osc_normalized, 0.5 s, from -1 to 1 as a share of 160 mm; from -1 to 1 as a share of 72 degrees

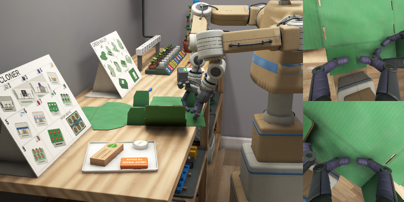R 367 -62 801, 11 8 -99, 59 -81 0, 13, tips 0 -15 130, 0 14 130. L 352 38 826, 32 -28 -90, -11 -96 26, 24, tips 0 22 130, 0 -19 129. Base. Camera 439 1738 1409, 5 -95 -29, -100 -5 0

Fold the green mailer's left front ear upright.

[0.000, 0.000, 0.000, 0.000, 0.000, 0.000, 0.63, 0.000, -0.004, -0.010, 0.000, 0.015, 0.000, -0.001, -0.015, -0.065, 0.000, 0.000, 0.000, 0.57, 0.000, 0.000, 0.000, 0.000, -0.019, 0.011, 0.000, 0.000, 0.000]
